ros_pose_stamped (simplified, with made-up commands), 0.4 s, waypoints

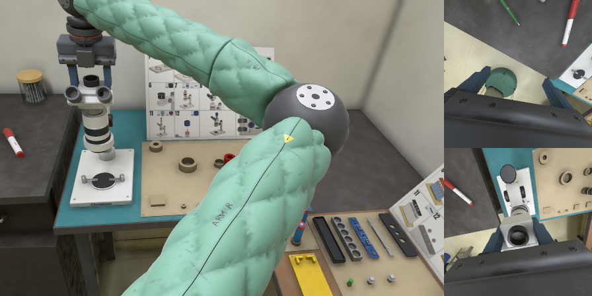R 828 -78 278, 2 2 -100, 23 -97 -1, 56. L 671 239 254, 0 0 -100, 50 -87 0, 110. Camera 117 -381 680, 81 0 -59, 7 -99 10
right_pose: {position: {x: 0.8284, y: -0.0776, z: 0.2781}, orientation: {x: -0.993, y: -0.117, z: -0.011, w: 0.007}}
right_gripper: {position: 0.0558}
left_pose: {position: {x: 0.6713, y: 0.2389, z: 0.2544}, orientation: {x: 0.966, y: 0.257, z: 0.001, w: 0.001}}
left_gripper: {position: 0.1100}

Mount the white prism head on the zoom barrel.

right_pose: {position: {x: 0.8284, y: -0.0777, z: 0.2741}, orientation: {x: -0.993, y: -0.117, z: -0.010, w: 0.007}}
right_gripper: {position: 0.0459}
left_pose: {position: {x: 0.6711, y: 0.2381, z: 0.2549}, orientation: {x: 0.967, y: 0.254, z: 0.001, w: 0.000}}
